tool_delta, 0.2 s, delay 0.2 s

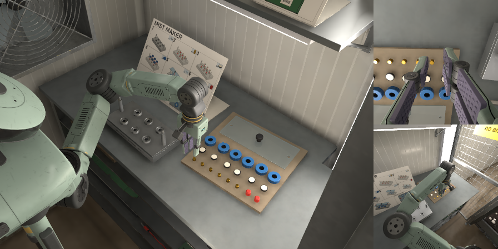R 15 934 808, 0 100 0, -78 0 63, 22. Camera 1074, 0 71 70, 100 0 0

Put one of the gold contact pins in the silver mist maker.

R451518522500499499500
